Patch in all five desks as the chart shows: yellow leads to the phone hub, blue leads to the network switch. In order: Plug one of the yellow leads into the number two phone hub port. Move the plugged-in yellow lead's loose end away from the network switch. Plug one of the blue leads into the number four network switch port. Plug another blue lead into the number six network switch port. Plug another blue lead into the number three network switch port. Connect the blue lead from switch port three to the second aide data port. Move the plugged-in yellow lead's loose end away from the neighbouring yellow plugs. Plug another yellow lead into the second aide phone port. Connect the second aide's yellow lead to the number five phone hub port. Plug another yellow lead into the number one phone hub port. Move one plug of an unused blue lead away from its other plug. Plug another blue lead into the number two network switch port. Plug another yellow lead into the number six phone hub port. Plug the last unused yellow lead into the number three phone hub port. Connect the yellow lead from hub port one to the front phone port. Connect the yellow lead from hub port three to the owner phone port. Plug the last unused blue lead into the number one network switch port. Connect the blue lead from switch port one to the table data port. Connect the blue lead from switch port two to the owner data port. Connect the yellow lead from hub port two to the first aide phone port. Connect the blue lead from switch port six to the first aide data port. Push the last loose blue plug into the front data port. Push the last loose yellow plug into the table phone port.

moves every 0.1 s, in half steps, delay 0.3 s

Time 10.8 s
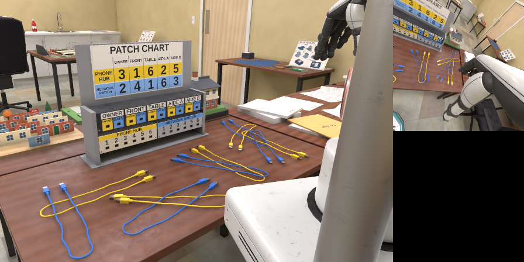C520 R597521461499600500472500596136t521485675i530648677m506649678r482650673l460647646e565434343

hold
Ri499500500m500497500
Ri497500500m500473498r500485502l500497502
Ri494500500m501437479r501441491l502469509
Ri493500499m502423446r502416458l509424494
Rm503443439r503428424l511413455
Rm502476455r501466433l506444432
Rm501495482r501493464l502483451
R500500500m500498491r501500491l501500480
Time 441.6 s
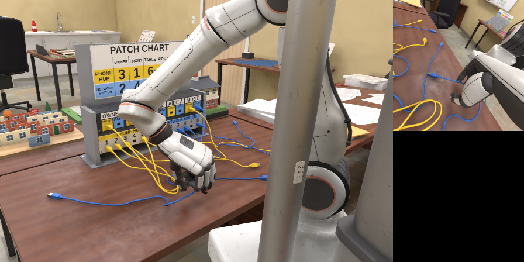C520 R503613440503598519599500484025t521534677i521599678m509562605r486557594l470555584e542488396

R513506489
R513506489
R513508491
hold
R502500499
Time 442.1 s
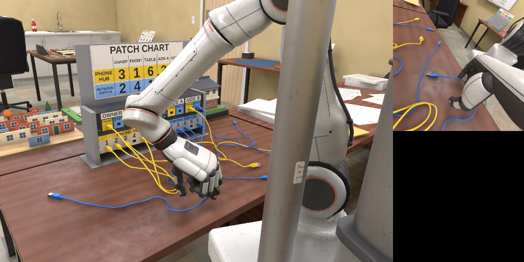C520 R507616437503598519599500484043t521522677i521611678m509562605r486557594l470555584e543488395

hold
hold
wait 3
R502500500
hold
hold
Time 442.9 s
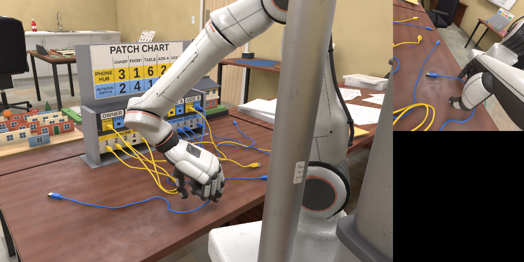C520 R507616437503598519599500484043t521522677i521611678m509562605r486557594l470555584e543488394

hold
R500498502t500496500i500504500
R498498501500500498500t500490500i500509500
R496498501499500496500t500485500i500514500
R494498500499500496500t500483500i500517500
R493498502501500496500t500486500i500514500
R496498501501500496500
R496496501499500498500
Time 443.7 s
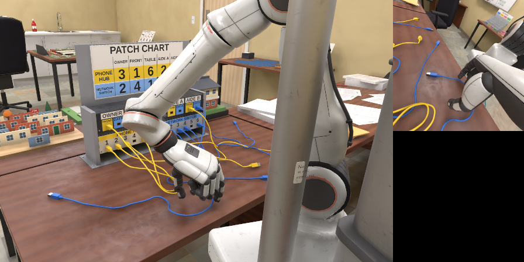C520 R506616437505598519599498484060t521511677i521622679m509562605r486557594l470555584e541488395

R496496501499500498500
R496498501499500496500
R494498500
R493498502500500498500
R496498501501500496500
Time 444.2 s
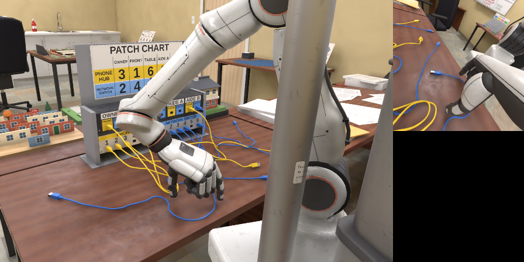C520 R504615437509598518599494484077t521499677i521633679m509562605r486557594l470555584e538490396

R496498501499500496500
R496498501
R498498501500500498500
hold
hold
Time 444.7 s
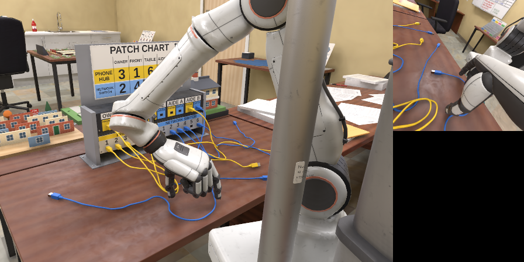C520 R502615437512598518598491484077t521499677i521633679m509562605r486557594l470555584e535491397

hold
R505492503t500505500i500497500
R510486509t500511500i500491500
R515480516500494502500t500511500i500491500
R519476521499486504500t500511500i500491500
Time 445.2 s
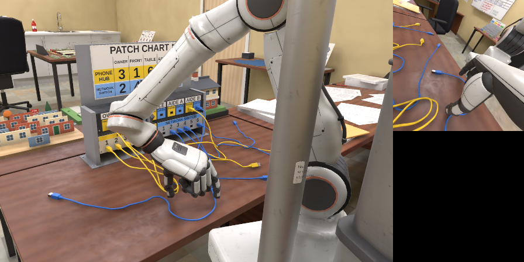C520 R502615438513597518598490484077t521499677i521633679m509562605r486557594l470555584e534491397

R528480530500478506500t500510500i500491500
R534488539502470509500t500510500i500491500
R537498542502464509500t500509500i500491500
R537504542500464506500t500509500i500489500
R532506537501472504500t500509500i500489500
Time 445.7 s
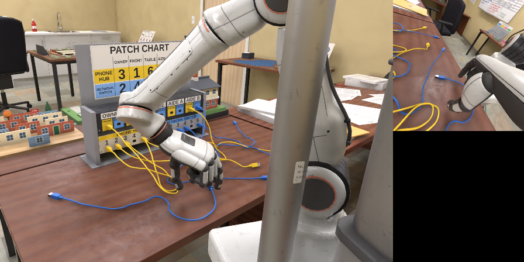C520 R507610444506598519600494497053t521516677i521619679m509562605r486557594l470555584e546487394

R524506527501482504500t500509500i500487500
R515506516501490502500t500509500i500493500
R510506511502494500500t500503500i500493500
Rt500504500i500496499
Rt500500499i500496499
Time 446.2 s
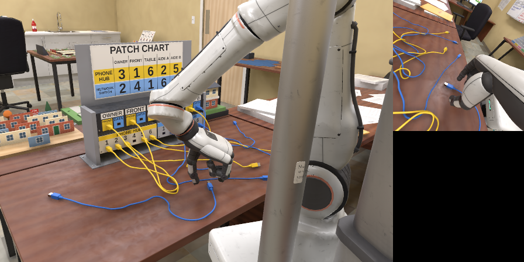C520 R515612454495598519597500524029t521531677i521601679m509562605r486557594l470555584e557485390

R500498500500500500500t501501499i500497499m500500499r500500499l500500499
Ri499500500m500500501r500500501l501500500
R502500500t500501500i499500500m500500499r500500499l500500499
Rr500500499
R504500501i500499500m500500498r500500498 B499501500
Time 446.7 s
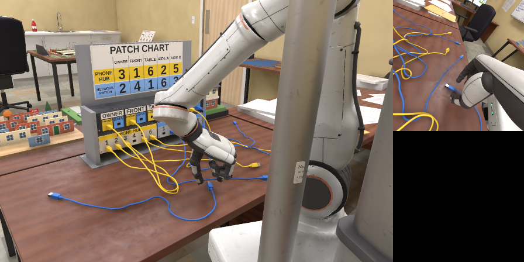C520 R515612454495598519597500525024t522534676i521597678m509562605r486557593l470555584e557485390

R505498505l501500499 B498502500
R506498508 B497503500
R507500512 B496504500
R509500515 B494506500
R510498517 B493507500
R512498519 B492508500
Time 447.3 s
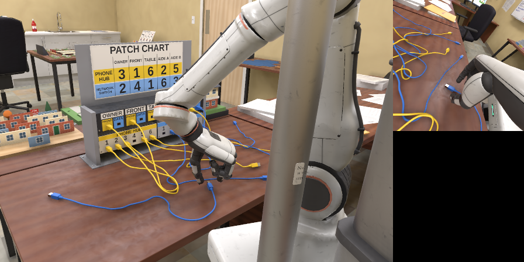C520 R516612455495598519597500525024t521534676i521596678m509562603r486557592l470555583e556485389

R513500522 B491509500
R513500522 B490510500
R515498524 B490510500
R516498527 B490510500
R518500529 B489511500
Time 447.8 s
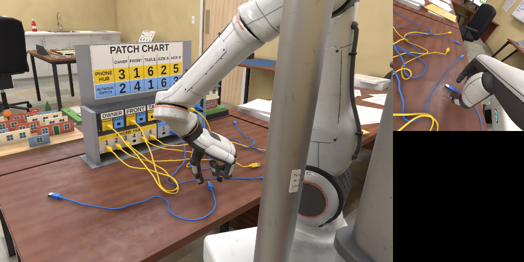C520 R515612454495598519597500525023t521534676i521596678m509562603r486557592l470555583e553485384

R516500529 B489511500
R516498527 B489511500
R516498527 B489511500
R516498527 B489511500
R516498527 B489511500
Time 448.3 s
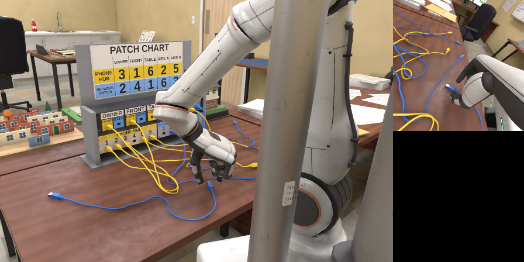C520 R515612455495598519597500525023t521534676i521596678m509562603r486557592l470555583e548485378

R515500524 B490510500
R513500522 B491509500
R512498519 B492508500
R512498517 B492507500
R511500515 B493506500
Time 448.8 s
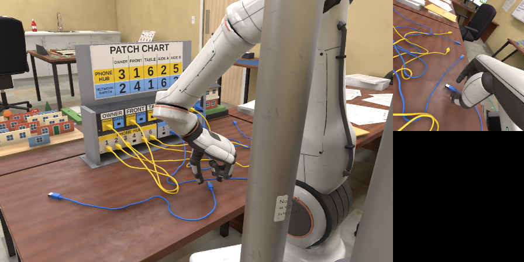C520 R515612455495598519597500525023t521534676i521596678m509562603r486557592l470555583e544486373

R507500512 B495505500
R504498509 B496504500
R505498505
B499501500
hold
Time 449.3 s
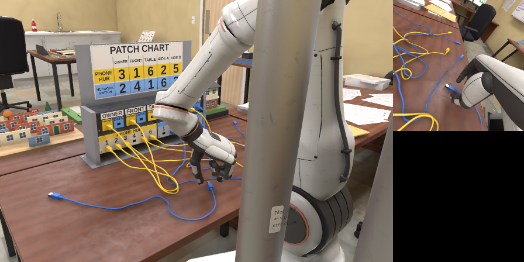C520 R515612455495598519597500525023t521534676i521596678m509562603r486557592l470555583e541486370

hold
R502500500
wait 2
Rt500499500m499500503r500500502l500500502
R502502500t500504500i500496500
R503504503500502500500
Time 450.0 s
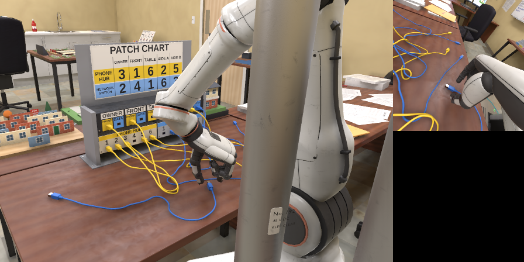C520 R515612455495598519597500525023t521534676i521596678m509562603r486557592l470555583e541486370

R505506505500504500500
R507506506500504500500t500503501
R505506505500504500500t500499501m500500499l500500499
R505506505t500499500m500501500l501500500
R503508503500502500500t500501500
R502508500m500500501
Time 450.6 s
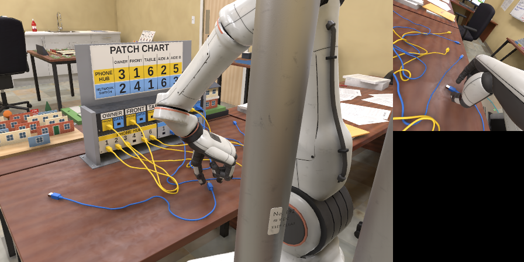C520 R516614456496598519597500523017t522539677i522593678m509561606r486557594l470555585e540486372

R502508500t500502500
R502508500
R502508499m499500500
R500508498
R500510500i501500500
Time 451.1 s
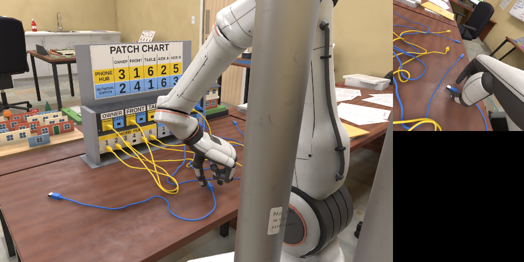C520 R517616457496598519598500521016t522539677i522593678m509562606r486557594l470555585e538487374

R502510500
R502508499
R500506498
R502498500m499500500
R502498500t499500500
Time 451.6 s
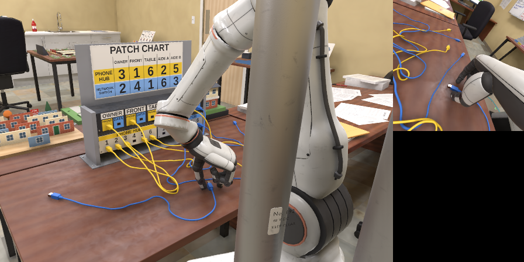C520 R517619457496598519598500521016t522540677i523593678m508562606r486557594l470555585e537487375

hold
Rm499500500
Ri501500500
Rm499500500
R502500499t500505500i501497500
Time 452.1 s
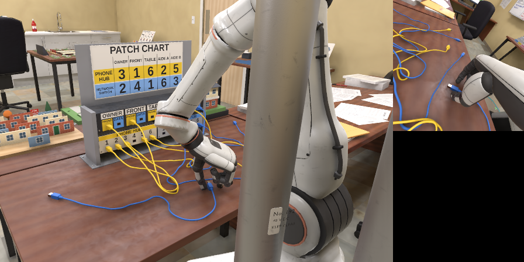C520 R517619457496598519598500521015t521540676i524592678m507562606r486557594l470555585e537487375

R502504499
R502506499i500497500
R502506499t500505500i500497500m499500500
Rt500505500i500497500
Rt500505500i501496500
R504508499500502498500t500507500i501495500
R504508499500506498500t500508499m499501500
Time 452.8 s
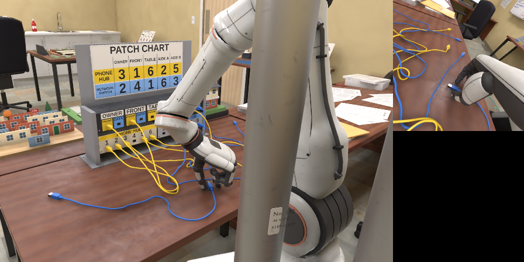C520 R516619457495598519598501521011t521543677i525589678m506561606r486557594l470555585e537487375

R504512499500506498500t500509499i501495500
R504514501t500509499i501496500
R506516500i501496500m499500500
R506516500t501509499i501495500
Rt501510499i499496500m501500500
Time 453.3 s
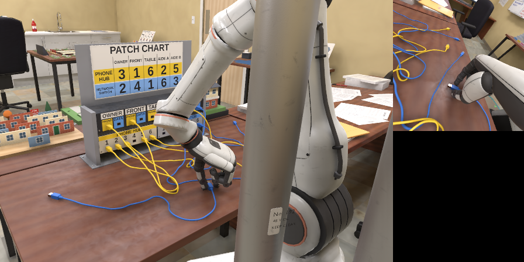C520 R516619457495598520598501519004t520547678i527582679m505562605r486557594l470555585e537487376

Rt501508499i498500500
Rt501511497i498496498m502500499r500500499l500500499
Rt502516495i500490496m502500496r500500496l500500497
Rt502520493i501486494m502500495l501500496
Rm501500495r500500496l501501496
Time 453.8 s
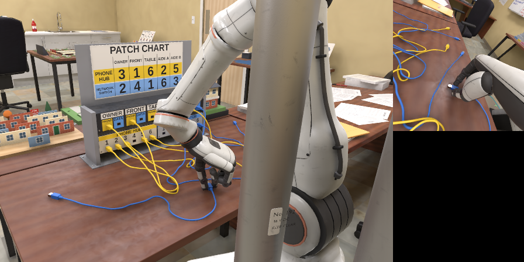C520 R516619457494598520598502519001t520548679i526580679m506562605r486557594l470555584e537487375

Rt502520494i500488496m501500496r500500496l501501496
Rm501500496r500500496l501501496
Rm501500496r500501496
Rm501500496r500501496l500501497
R509508498t504529491i502480492m501500496r499501496l500501497
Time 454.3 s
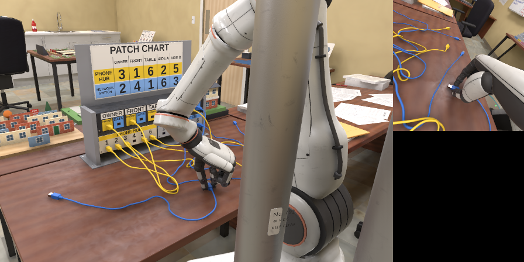C520 R516619457494598520598502519000t520549678i525577678m508562599r486557588l470556579e537487376

R509492498t505541483i504468484m500500496r499501497
R506478500500500502500t506544481i506463481m500501496r499501498l500501498
R506474501498498516500t508540483i506464482m500501497r500502498l500501498
R510482500495498528500t509532488i504470486m500501497r500501497l500501498
R510486500493496537500t509525492i503478491m500501497r500501497l500501498
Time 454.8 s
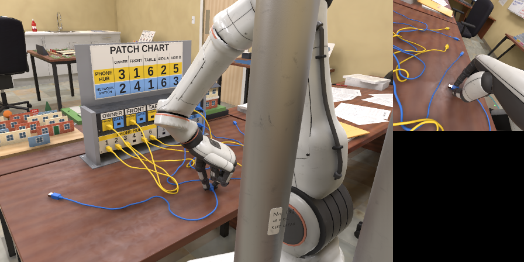C520 R517618456495598519598501518000t518552677i525578678m509562592r486558582l470558574e539487374

R510488500491496543500t510527491i504476490r499502498l500501498
R513490499489496545500t510531489i505473488l500501499
R512490501489496545500t510535487i506469486
R510492500491496543500t510539484i507466483m500500501r500501500l501500501
R511494499491496543500t510543482i507462481
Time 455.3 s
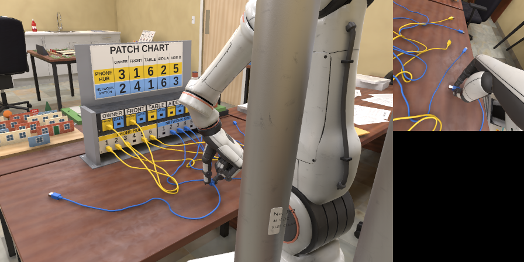C520 R517614456464593512592533520000t517551677i523578678m509564588r486560579l469560571e549485361

R511496497489496545500
R509496496490496539500
R506496493493496529500t511542482i506463481
R502504492495498519500t510536486i505468485m500500499
R501518494t509529490i503475489m500501498r500502498l500501499
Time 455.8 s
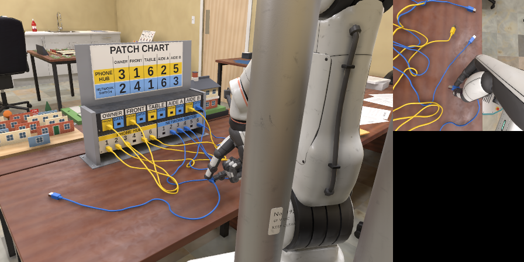C520 R517611455429570502569570518000t517552677i524578678m509564589r486561579l469560572e550485360

R501522496t509522493i503481492
Rt509521494i503482493m500500499r500501499l500500499
R500502500500500500500m500499501l501499500
hold
hold
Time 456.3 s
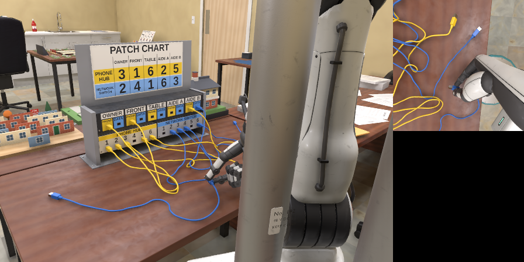C520 R517614454421561499560578517000t519551677i523579678m509565587r486562578l468561571e550485363

hold
R500502500
R500506500t505522493r499499501l500500501
R500508498
R500508498
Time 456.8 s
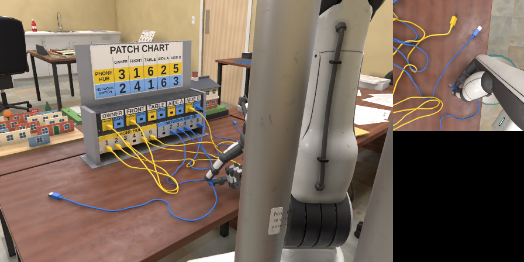C520 R517614454421561499560578517000t520551678i523579678m509564588r486562578l469560571e550485364

R502508499
R502508500
R500508500
R500510498
R500510498
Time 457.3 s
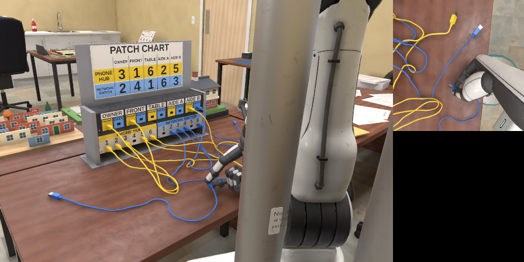C520 R517616454421561499560578517000t520551678i523579678m509564588r485561579l468560572e550485366

R500508500
R500504500
hold
hold
hold
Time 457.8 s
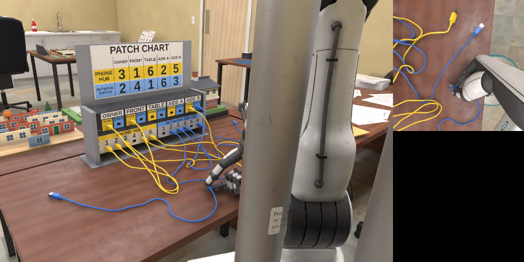C520 R517618454421561499560578517000t520551678i523579678m509564588r485561579l468560572e550485368

Rt504522493i503481493
R500500498
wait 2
R500494498t504518494i503483494
R500490498t501508498i501493498
R500490500t500499500i500500499
R502492500t500499500i500501500
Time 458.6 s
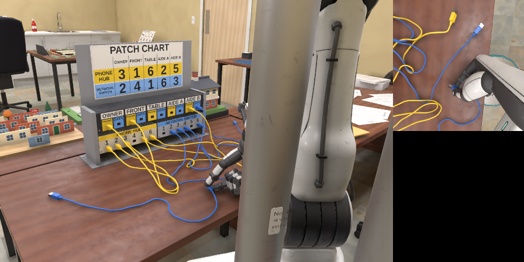C520 R517618454421561499560578517000t519551678i523579678m509564588r485561579l468560572e550485367

R515482499t501498500i500502500
R527470500t501498500i500502500
R522476501t501496500i499504500m500500501r500500501l500500501
Rt501493499i498509499m500501505r500499502l500499502
Rt502495499i499508500m500499507r501497509l501498504
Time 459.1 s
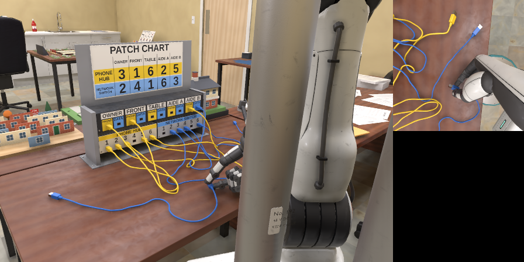C520 R519615454421561499560578517003t519548678i523581678m509564589r485561579l468560572e550485363

Rt501498499i499505500m500497511r500498506l502497508
R500496500t501500500m499498506r500498509l501498505
R498484500t501495500i500506500r500499507l502497505
R496472499500500498500t501493500i500507500m500500503l501498504
R493476496503500486500m500500503
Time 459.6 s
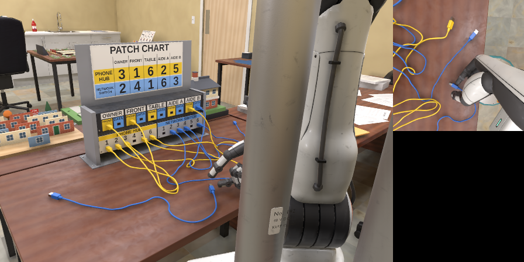C520 R521612454421561499560578517012t521543677i522590678m509562599r486558587l469557579e550485363

R489486495506500475500t500497500m500500503r500500501
R487492495509498465500m500500503r500500501l500501502
R486494497510498459500m500500503
R484494496513500458500
R483496496513500458500m500500502
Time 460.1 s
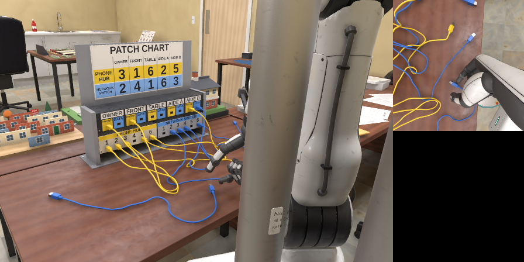C520 R519608453433574502573566520023t521536677i522597678m509562603r486557593l469555583e551485354

R484498496511498457500l501500500
R484502496510498459500
R485504494513500458500
R485504494512500460500
R484506496508500467500
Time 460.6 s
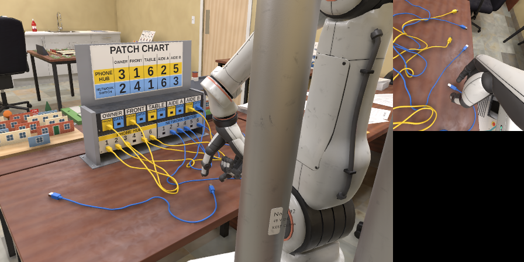C520 R518608453468594511592529526023t521536677i522597678m509562606r486557594l470556585e552485356

R485510494506500475500
R489518495503500486500
R493522494
R499516496498500500500
hold
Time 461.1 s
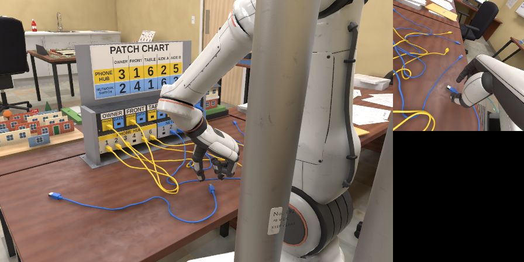C520 R515610452494598520596500527023t521536677i522597678m509562606r486557594l470556585e543485367

hold
hold
R519512507501512496500
R532524512502520492500
R522526510501514494500
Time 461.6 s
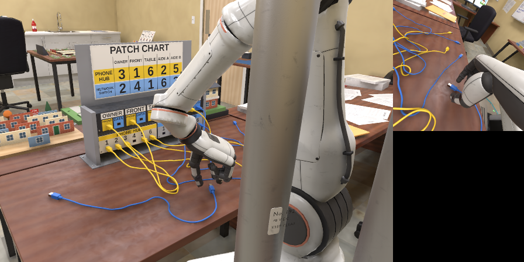C520 R514612452495598519596499527023t521536677i522597678m509562606r486557594l470556585e542486368

R508520502500506498500
R502512499
R504504499
R508498502
R512496501
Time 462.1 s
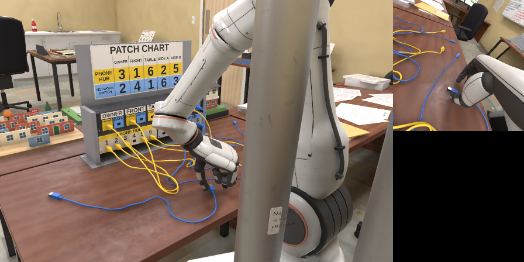C520 R519618453501598520599496516023t521536677i522597678m509562606r486557594l470556585e537487375

R516494502
R516492502
R514492501
R514490501
R514490501
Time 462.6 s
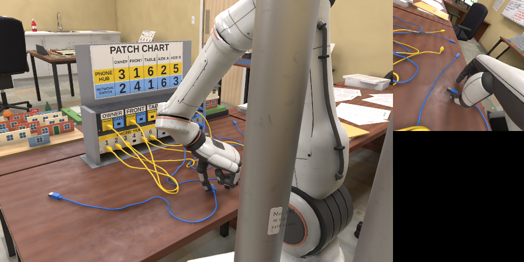C520 R522617454501598520599496517023t521536677i522597678m509562606r486557594l470556585e538487374

R510490500
R501490496500500502500
R492490492
R486492488500500502500
R486492490499500504500
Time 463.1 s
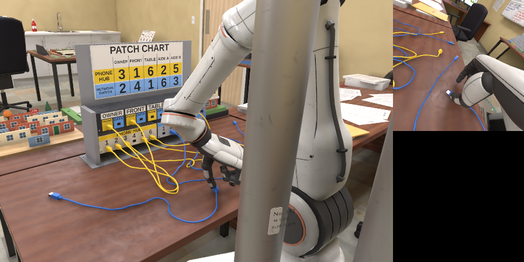C520 R524615454500598520599497517023t521536677i522597678m509562606r486557594l470556585e541486371

R488492491
R488492491499500504500
R491494494
hold
hold
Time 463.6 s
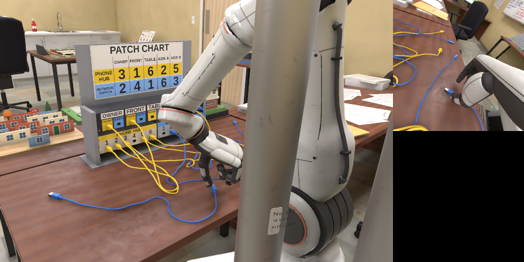C520 R520613451498598520599499516023t521536677i522597678m509562606r486557594l470556585e542486369

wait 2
Rt500504500i500497500
R500504500502504500500t500502500i500498500m500500499r500500499
R498508501502508500500t500502500m500500498l500500499
R497510503500510500500t500501500i500499500m499500500r499500500l501500500
R497510503498510500500t500502500i500498500m499500500r500500499l500500499
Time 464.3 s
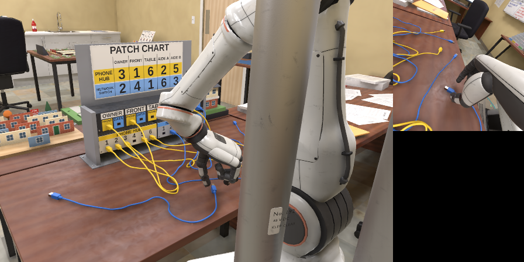C520 R520613451497598520599500514019t521538677i522596678m509562605r486557594l470556585e542486369

R499508504500508500500t500501500i500499500m500500501r500500501l500500501
R500508502t500502500i500498500m500500499r500500499l500500499
R500508498t500501500i499498500m500500501r500500501l500500501
R500508498
R502508499
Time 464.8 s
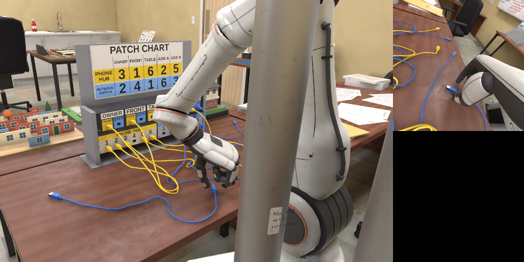C520 R519616452499598520600499508017t522540677i522594678m509562604r486557593l470556584e538487373

R502510500
R502510500
R502508500
R502508499
R500508498
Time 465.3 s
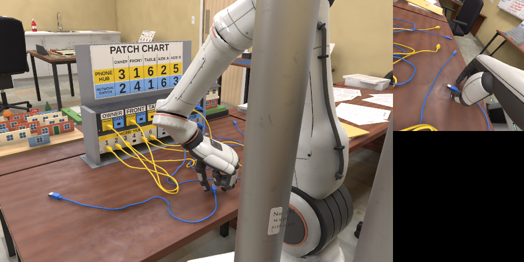C520 R519618452499598520600500508016t522540677i521593678m509561605r486557594l469555585e537487375

R502498499i501499500
hold
Rm499500500
R500500500
hold
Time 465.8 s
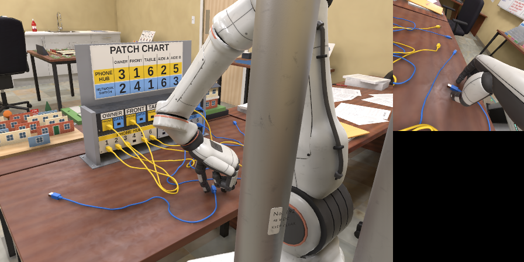C520 R519619452499598520600500508015t522540677i522593678m509561605r486557594l469555585e537487375

hold
R502502499t499505500i500494500
R502506499
Rt500505500i501494500
R502506499t500507500i501493500
Rt500507499
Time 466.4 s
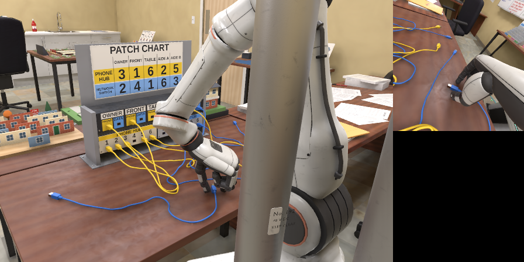C520 R519619452498598520600500508012t522542677i523588679m508561605r486557594l469555585e537487375

Rt499508499i500494499
R504508499499504498500t499508499i500494500
R504510499499508498500i500494500
R504512499t500507499i500495500
R506514500t500506498i500496498m501500500r500500499l501500499
